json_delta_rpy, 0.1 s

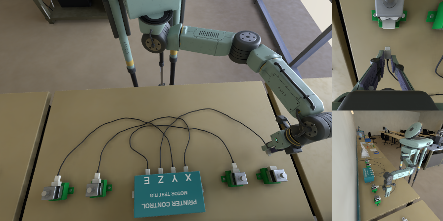R 807 291 66, 4 1 -100, -24 -97 -2, 16. Base. Camera 791 -156 711, -39 15 -91, 32 95 1

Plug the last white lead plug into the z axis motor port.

{"arm": {"position": {"x": 7.6, "y": -2.0, "z": -2.4}, "rotation": {"roll": -0.2, "pitch": 0.4, "yaw": 0.3}, "grip": 0.00}}
